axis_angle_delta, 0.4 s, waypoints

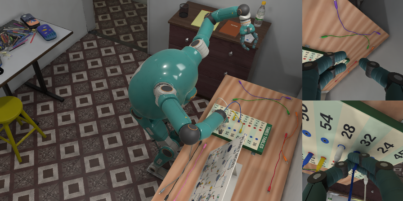R 376 -51 821, -3 57 -82, -90 -38 -22, 0, tips 0 -4 144, 12 0 145, -12 13 146. L 369 400 1078, 45 -21 -86, 80 54 28, 21, tips 0 19 145, 12 -19 147, -12 -18 146. Base. Camera 558 -1257 2193, -33 61 -72, 88 48 0

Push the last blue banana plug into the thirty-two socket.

right position: 0.0 0.0 0.0; gripper: 0.0; thumb: 0.0 1.9 -1.2; index: 0.0 -1.4 -0.8; middle: 0.0 -1.9 -0.8
left position: 0.1 0.0 -0.1; rotation: 0.35 0.21 -0.91 0.6; gripper: 2.1; thumb: 0.0 0.0 0.0; middle: 0.0 0.0 0.0
base: 0.1 0.0 0.0
